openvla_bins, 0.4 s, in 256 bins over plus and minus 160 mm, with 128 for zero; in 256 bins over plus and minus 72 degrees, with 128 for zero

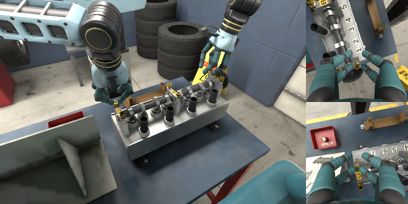R -113 -18 492, -10 53 84, 95 -21 24, 20, tips 19 -18 131, 19 18 131, -19 13 128, -19 -11 128. L 198 -122 608, -29 74 60, -15 -66 74, 21, tips 19 19 131, 19 -19 131, -19 -18 131, -19 18 131. Base. Camera 509, 0 -75 -66

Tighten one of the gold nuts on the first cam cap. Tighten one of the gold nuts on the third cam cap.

122 128 121 128 81 87 46 128 128 128 128 128 128 128 134 131 128 121 132 132 129 120 128 82 86 49 128 128 128 128 128 128 128 128 128 128 128 128 128 128 128
